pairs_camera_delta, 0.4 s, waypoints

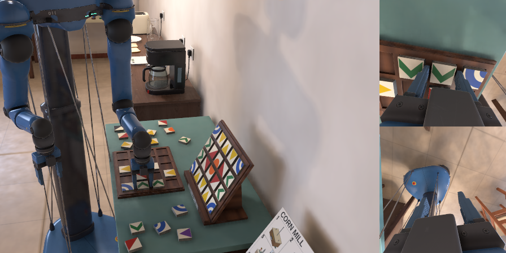R -552 201 1503, -4 87 48, -74 30 -60, 66. L -204 250 1652, -5 87 49, -97 8 -23, 59. Base. Camera 1059, 4 -87 -49

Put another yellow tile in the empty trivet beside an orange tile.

R: position x=+0 y=+0 z=+0 | L: position x=+1 y=-15 z=-6 rotation rx=-0.1 ry=+0.3 rz=-0.3 grip=+5 | base forward=+0 left=+0 turn_left=+0.0
